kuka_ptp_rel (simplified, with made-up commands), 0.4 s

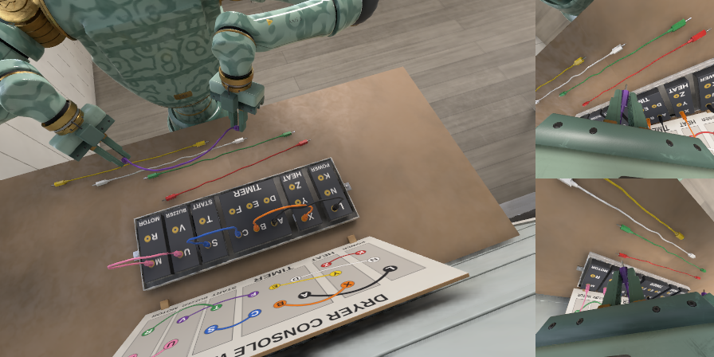R joints 84 51 -59 134 118 -112 72, 428 -154 1003, 28 27 -92, -68 73 1, 13. L joints 108 46 -85 128 123 -103 72, 424 135 998, 17 -15 -97, 68 73 1, 12. Torso joints 262. Base. Camera 790 104 1534, -36 10 -93, 31 95 -2

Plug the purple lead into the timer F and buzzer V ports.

R: PTP_REL {A1 -0.28, A2 0.37, A3 0.25, A4 0.06, A5 -0.04, A6 0.21, A7 -0.41}
R: GRIP(0.3)
L: PTP_REL {A1 0.14, A2 -0.38, A3 -0.10, A4 -0.12, A5 0.05, A6 -0.08, A7 0.29}
L: GRIP(0.0)
SET_base({forward 0.0, left -9.3, turn_left 0.00})
